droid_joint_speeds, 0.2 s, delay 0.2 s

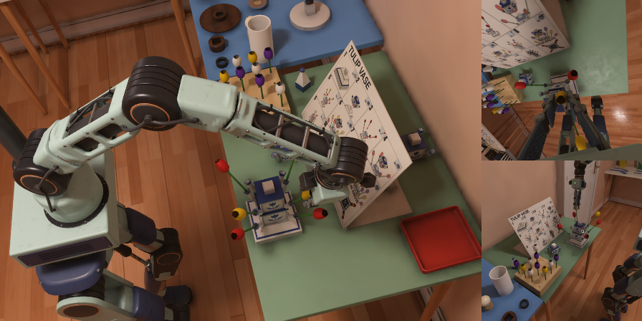R joints 19 48 2 78 16 71 -25, 546 -85 189, -17 35 -92, -4 -94 -35, 27. Torso joints 411. Base. Camera 407 -663 1212, 0 57 -82, 97 -19 -13

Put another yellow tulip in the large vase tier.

[0.00, 0.00, 0.00, 0.01, 0.00, 0.00, 0.00, 0.69, 0.000, 0.000, 0.000, 0.00]
